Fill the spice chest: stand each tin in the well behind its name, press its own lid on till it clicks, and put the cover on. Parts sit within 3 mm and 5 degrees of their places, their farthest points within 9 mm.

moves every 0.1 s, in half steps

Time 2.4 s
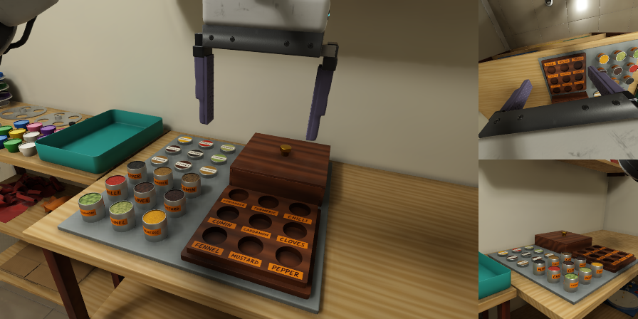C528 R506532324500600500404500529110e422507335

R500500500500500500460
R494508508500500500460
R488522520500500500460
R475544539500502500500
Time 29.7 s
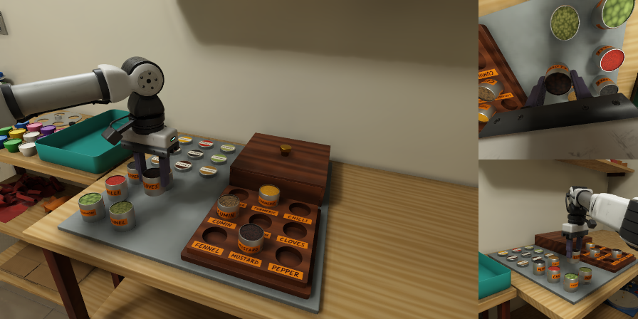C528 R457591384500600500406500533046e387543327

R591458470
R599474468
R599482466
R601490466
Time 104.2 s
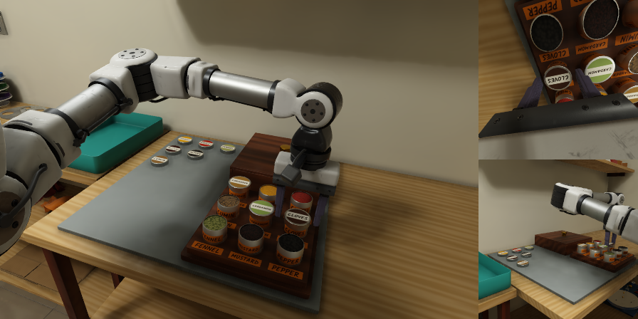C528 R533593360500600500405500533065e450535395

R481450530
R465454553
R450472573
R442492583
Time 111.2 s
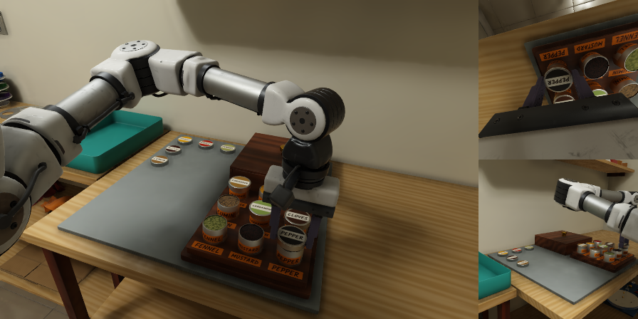C528 R527593343500600500406500533052e452531394

R502502498
R502506498
R502510500
R500512500
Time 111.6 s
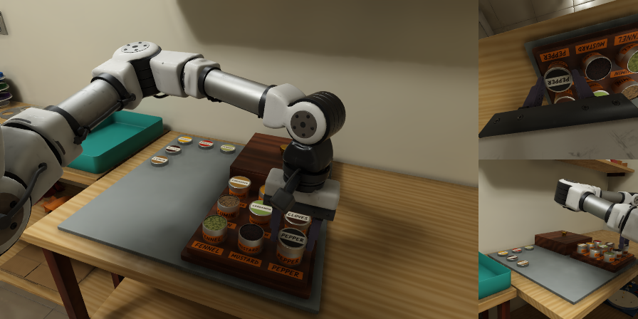C528 R527594342500600500406500533052e453532394

R500512500
R500512500
hold
R500512500
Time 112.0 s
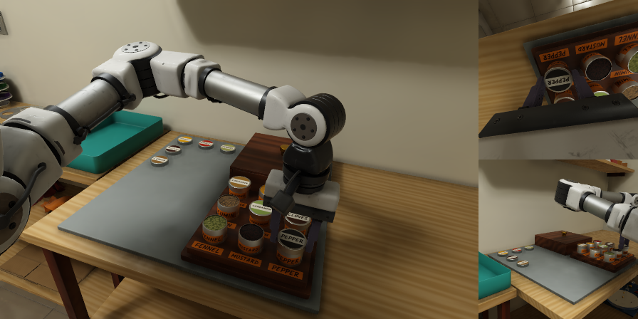C528 R527595342500600501406499533052e453532393

R502500500
R500492500
hold
hold
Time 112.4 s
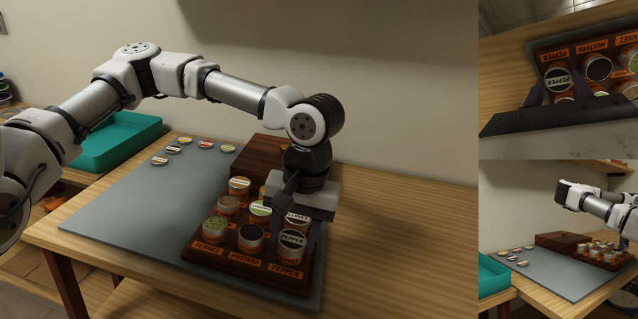C528 R527595342500600500406500533052e453532394

hold
hold
R500502498
R500504500
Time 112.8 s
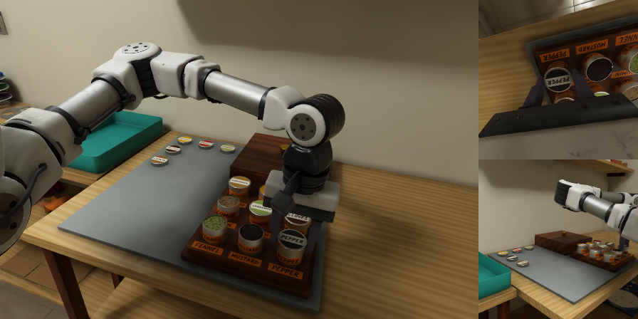C528 R527595342500600500405500533052e453532394

R500504500
hold
hold
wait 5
R498502500
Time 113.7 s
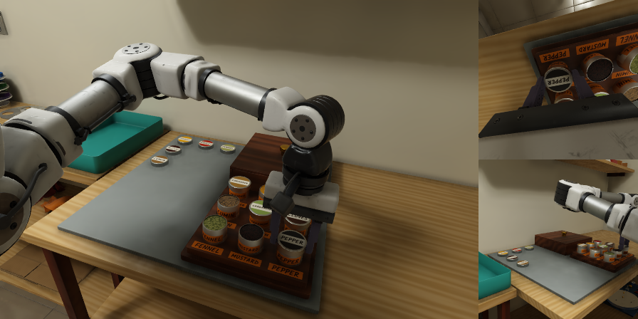C528 R527595342500600500406500533052e453532394

R498506500
R500506500
hold
hold
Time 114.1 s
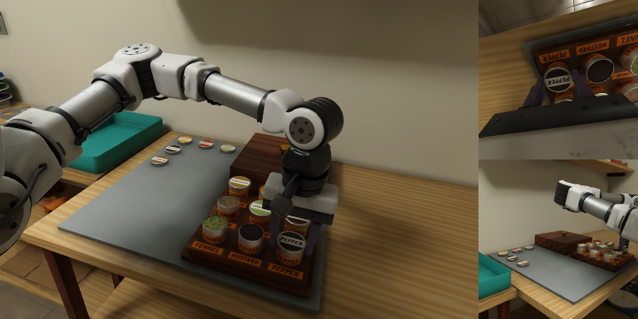C528 R527596342500600500406500533052e453532394

R500508500
R500516500
R500522502
R500526502
R500526500
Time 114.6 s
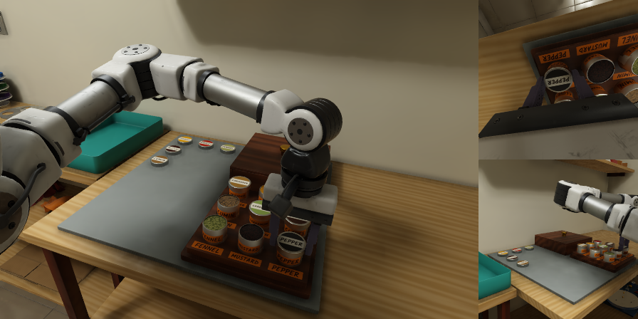C528 R527596342501600500406501533052e453533394

hold
hold
R500514500
R500504500500500502513
R500502500
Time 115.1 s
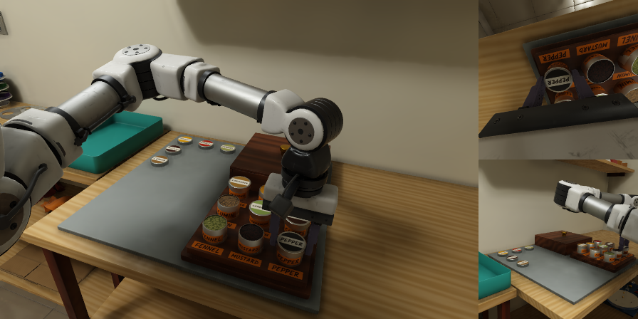C528 R527596342500600500405500533052e453533394

hold
hold
hold
hold
R498480504
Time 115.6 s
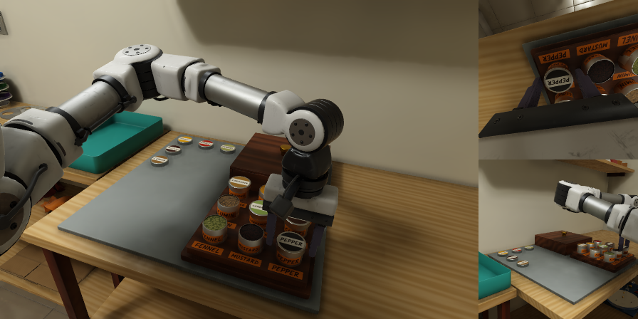C528 R527597342500600500406500533065e453533394

R496462512
R491462544
R484472578
R478484598
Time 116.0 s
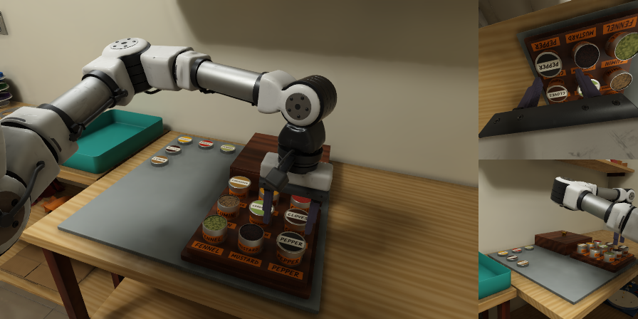C528 R526590349500600500405500533065e446530395

R476494603
R476500605500500500500
R476502605
R476500605
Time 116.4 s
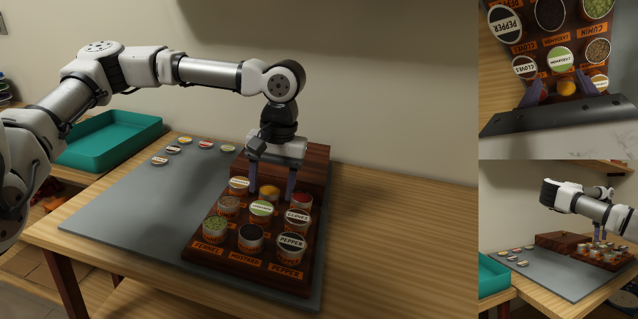C528 R519588374500600500405500533065e432533399

R478500606
R478500606
R478500606
R476500605
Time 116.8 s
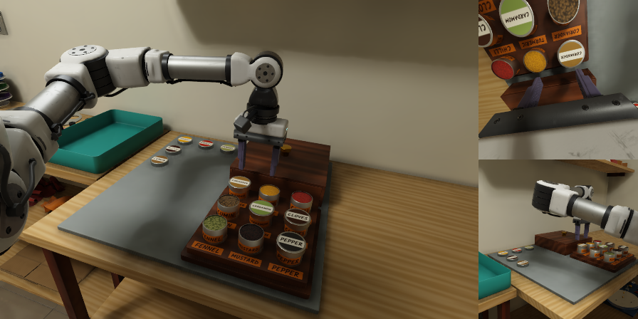C528 R514588395500600500405500533065e424535400

R476502603
R476502603
R478502606500500500500
R478504606
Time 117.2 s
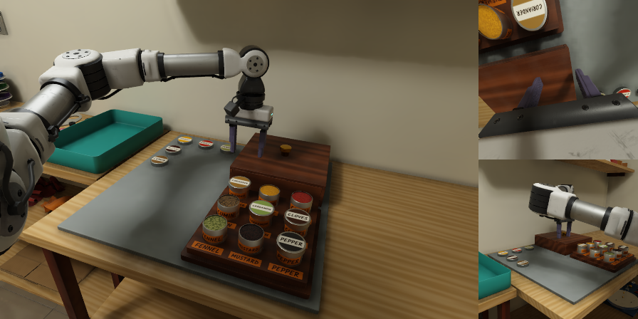C528 R508589417500600500406500533065e420538400

R478506606
R478508606502500498500
R478512604
R478516604
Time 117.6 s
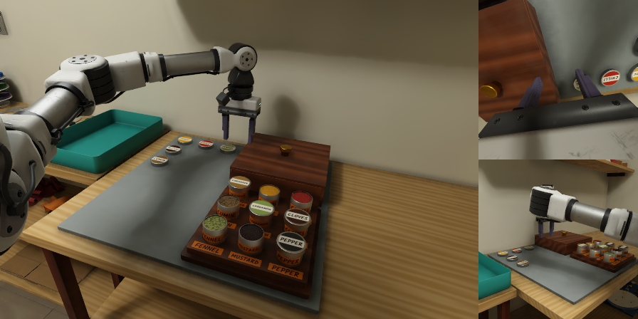C528 R502590443501600500406501533065e423540401

R480524600
R484542580
R489558556
R495554530
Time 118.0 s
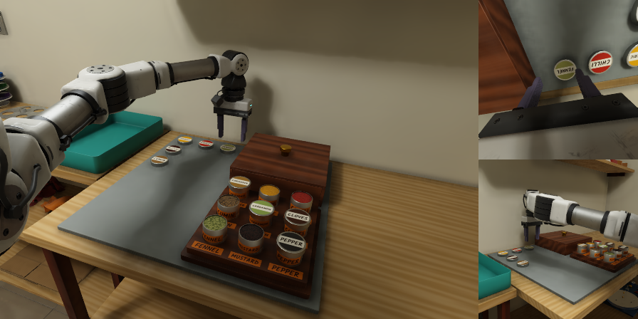C528 R498597460500600500406500533065e430545401

R500540510
R504520500
R502506498500500500500
hold
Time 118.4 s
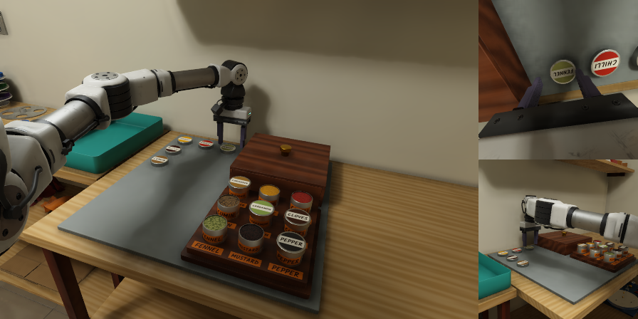C528 R498604462500600500406500533065e431548401

hold
R490498500
R480500502
R484510502
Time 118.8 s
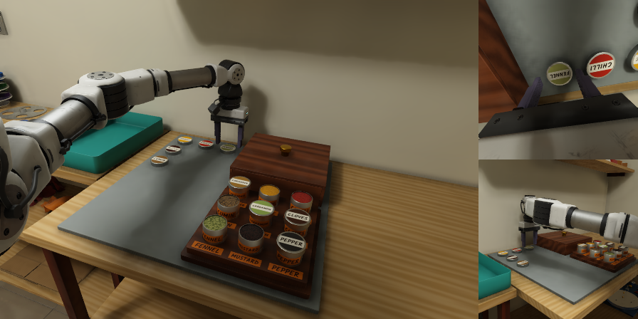C528 R495604462500600500406500533065e428548401

R494522500
R500526500
R500520500
R500510500
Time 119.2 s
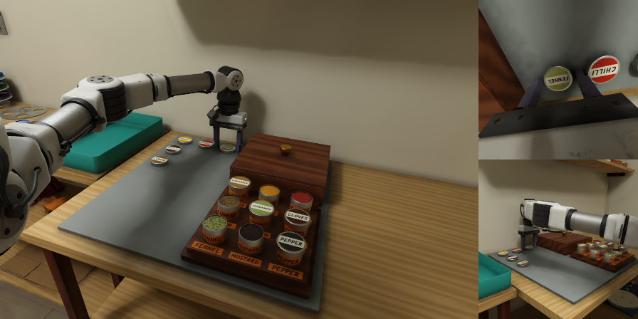C528 R495609462500600500406500533065e427550402

R500504500
R500502500500500500470
hold
hold
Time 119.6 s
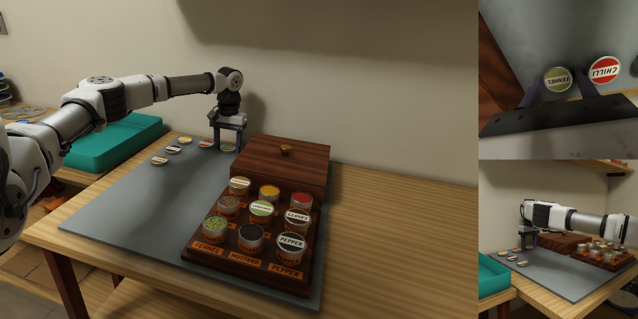C528 R495609462500600500406500533055e427551402

hold
hold
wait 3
R500480496
R500458486
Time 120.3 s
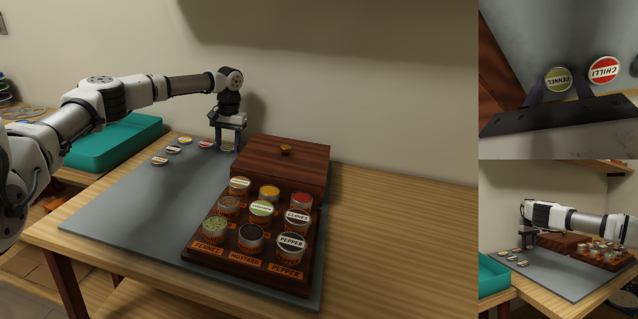C528 R495608462500600500406500533052e427550402

R499442458
R496438430
R494446410
R496460400
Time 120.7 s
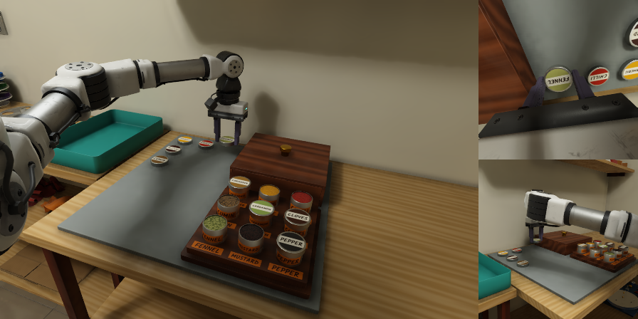C528 R494596448501600501406500533052e417543401

R494476394
R494484392
R495488390
R495492390
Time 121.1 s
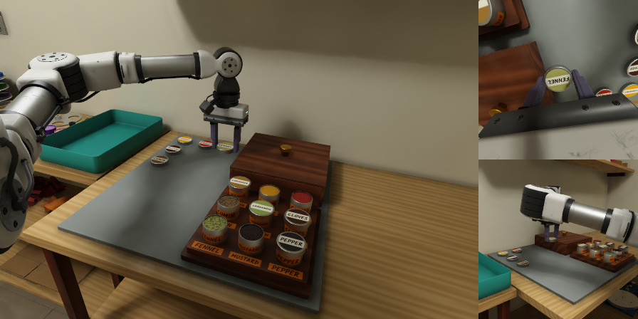C528 R494591425501600501406501533052e407539399

R497496390
R497498390500500502500
R497500390
R495500390
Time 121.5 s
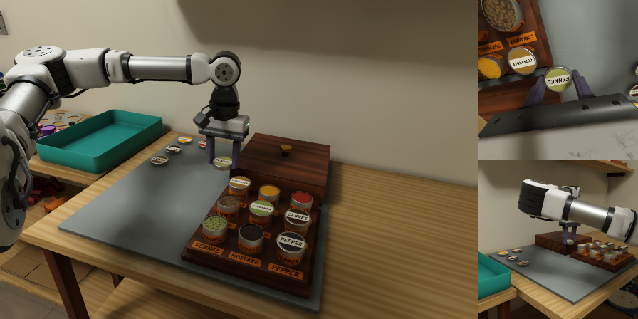C528 R493591401500600501406500533052e403536398

R495502390
R497502390
R497500390
R497500390
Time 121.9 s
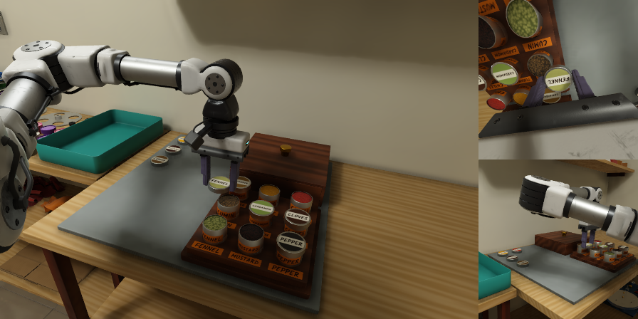C528 R493591378500600501406500533052e405533397

R496504394
R496506404
R498508430
R499510458
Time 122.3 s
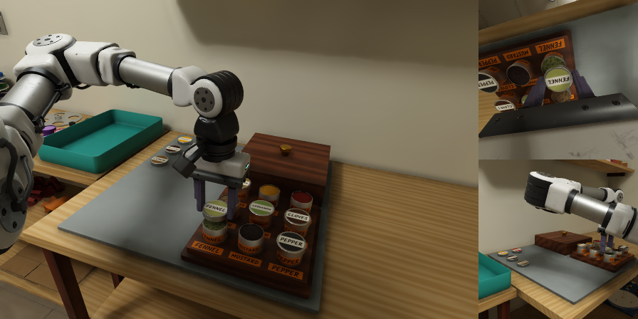C528 R492592358500600501406500533052e412530398

R500508480
hold
hold
hold
R500500500
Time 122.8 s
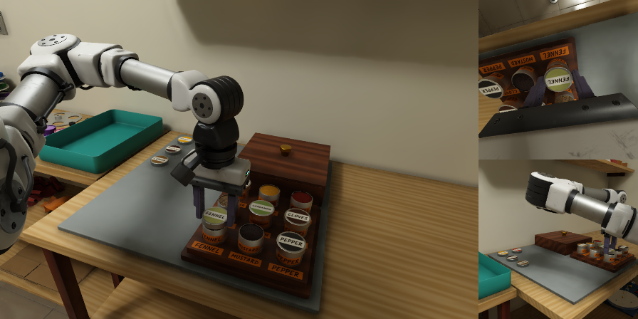C528 R492593355500600500406500533052e413531398

R500502496
R498506496
R500510498
R500512500
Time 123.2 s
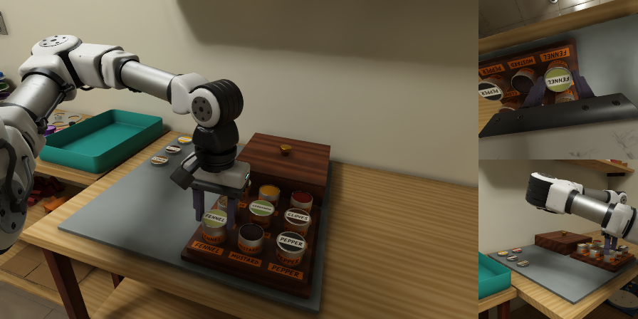C528 R492594354500600500406500533052e413531398

R500512500
R500512500
R500506500
hold
hold
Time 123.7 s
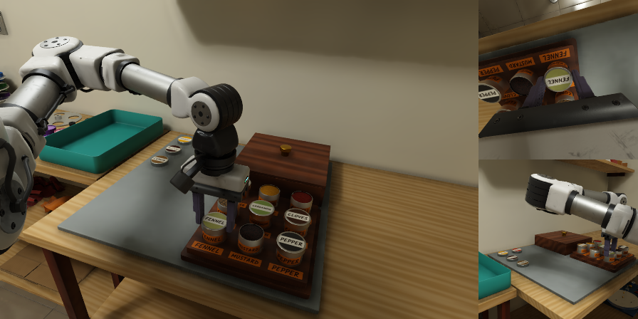C528 R492596354501600500406501533052e413532398

R500508500
R500514500
R500520500
R500524500
R500524500
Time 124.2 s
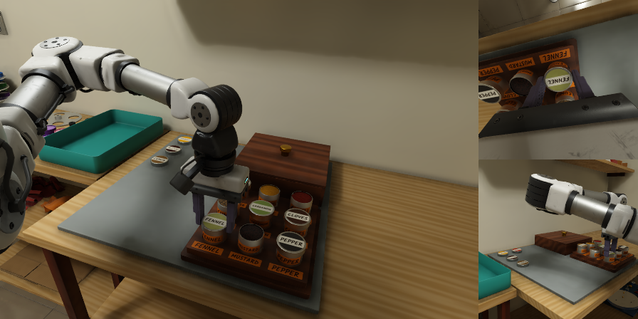C528 R492596354501600500406501533052e413532398

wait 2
R500512500
R500502500500500502513
R500500500
hold
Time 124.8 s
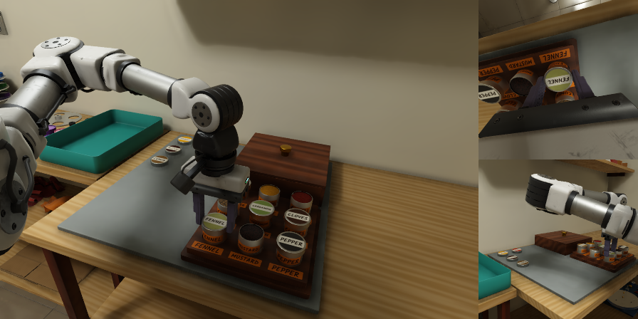C528 R492596354500600500406500533052e414532398

hold
hold
hold
hold
hold
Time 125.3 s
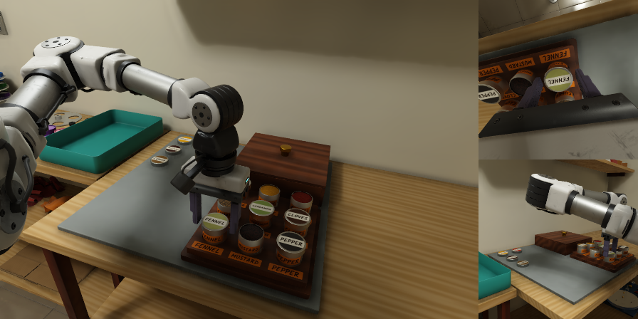C528 R492596354500600500406500533065e414532398

R498482504
R494464510
R481456532
R469462557
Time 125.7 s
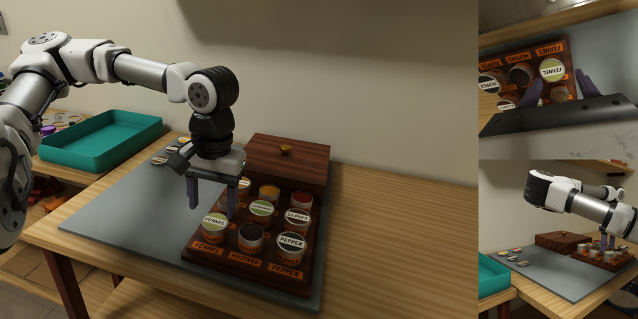C528 R489589359500600500406500533065e409530397

R458478577
R452492587
R450500591
R448500593500500500500
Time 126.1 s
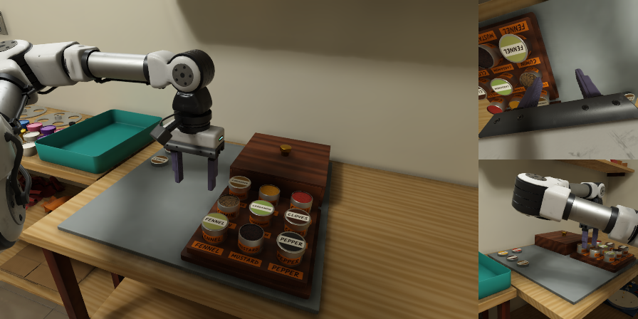C528 R480587375500600500406500533065e392534394

R450500591
R450500591
R450502591
R450502593
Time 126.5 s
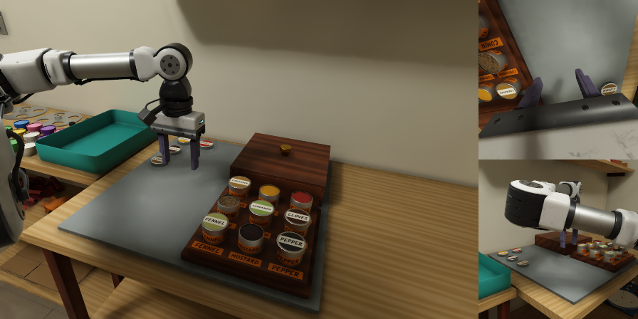C528 R467587398500600500406500533065e379539389

R450504591
R450506591500500500500
R450510591
R452516589
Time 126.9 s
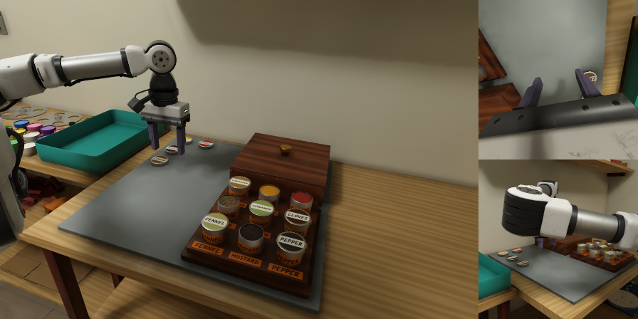C528 R456589418500600499406501533065e373542386

R452524587
R454534585
R462548573
R471558555
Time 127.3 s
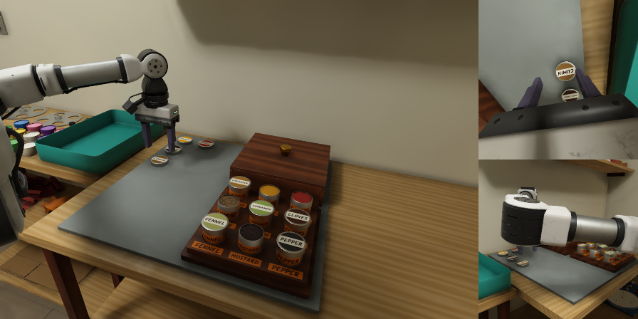C528 R447596433500600499406501533065e371547385

R483552534
R494538514
R500518502
hold
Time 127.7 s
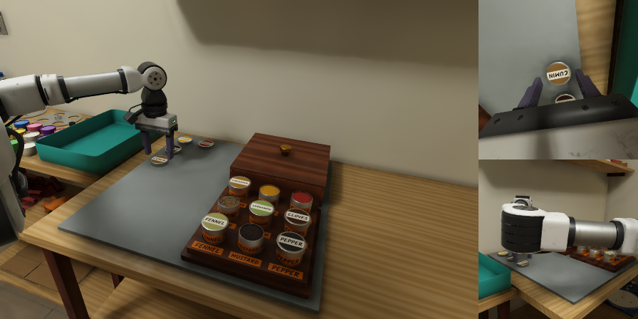C528 R444604437500600500406500533065e371551385

hold
R500512500
R500524500
R500526498
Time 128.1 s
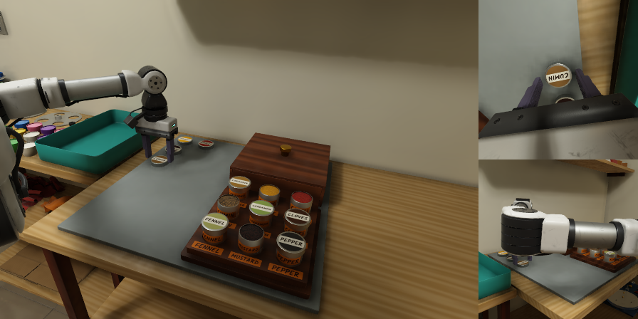C528 R444607437500600500406500533065e371552385

R500520498
R498512500
hold
R500500500
R500500500500500500470
hold
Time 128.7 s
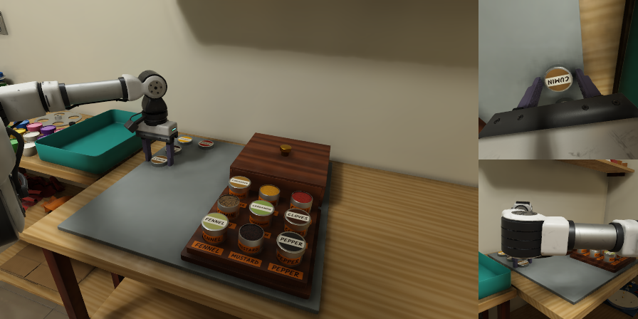C528 R444609437500600500406500533065e371554385

hold
hold
hold
hold
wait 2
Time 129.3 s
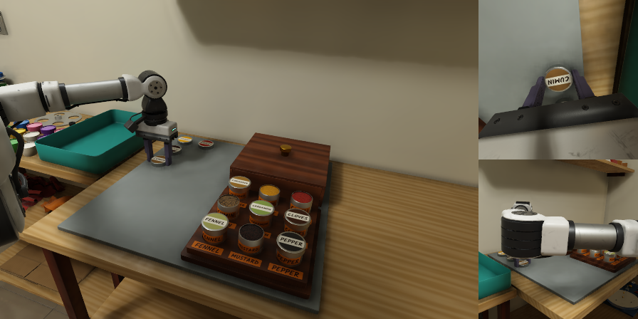C528 R444609437500600500406500533052e371554385

R504478496
R510456488
R525442469
R543438447
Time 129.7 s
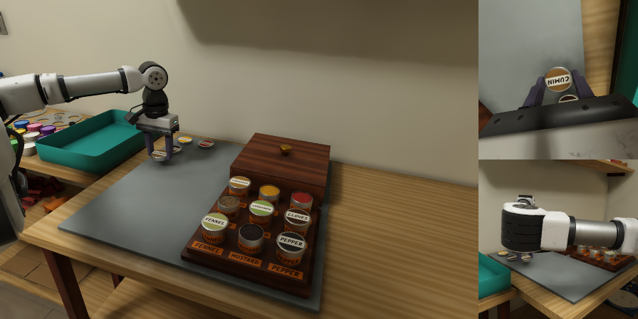C528 R447602434500600500406500533052e371550385

R558446429
R564464419
R566478415
R568486416
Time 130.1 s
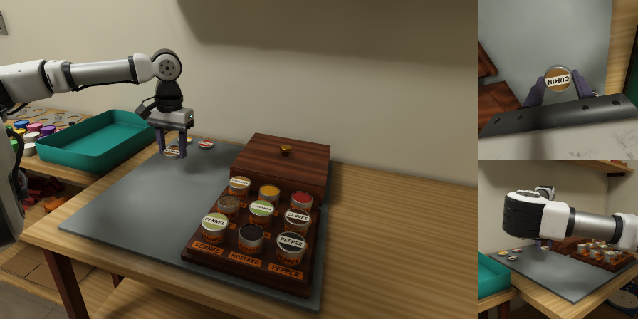C528 R459593420500600500406500533052e376544388

R568492416
R570498414
R570500414
R568500416
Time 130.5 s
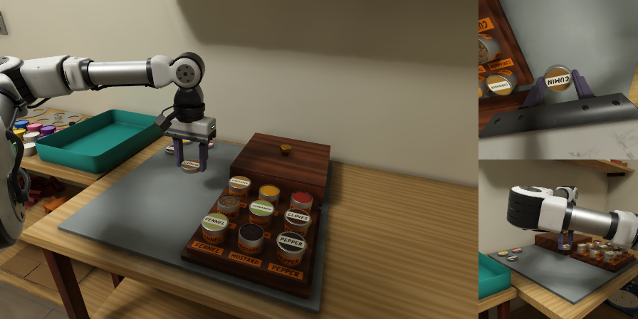C528 R476592399500600500406500533052e387541393

R568500416
R568500416
R566502417500500500500
R562502423
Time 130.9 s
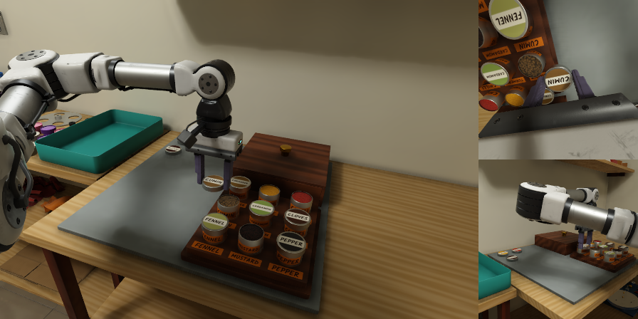C528 R491592381500600500406500533052e403538398

R547504443
R529506465
R512504484
hold
